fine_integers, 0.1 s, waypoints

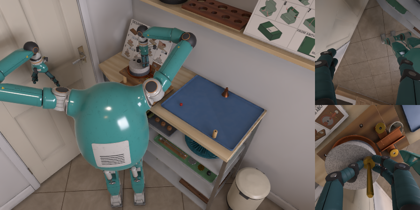R 414 -209 207, 0 0 -100, -99 -17 0, 15, tips 0 -15 145, 12 17 146, -12 17 146. L 251 378 239, 0 -1 -100, -35 -94 1, 126, tips 0 75 145, 12 -74 147, -12 -74 147. Base. Camera -903 -155 1198, 68 -7 -73, -11 -99 0
41398,-20878,20703,-24033,20194,0,1518,0,-1537,14471,1152,1717,14633,-1151,1665,14637,25117,37779,23903,30853,-5559,23,12610,0,7515,14544,1152,-7409,14653,-1151,-7409,14653,0,0,0

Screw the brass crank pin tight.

41401,-20984,20720,-23734,20544,-4,18,0,1025,13046,1151,-615,13599,-1152,-690,13562,25146,37774,23858,30855,-5558,25,12610,0,7515,14544,1152,-7409,14653,-1151,-7409,14653,-3,3,0
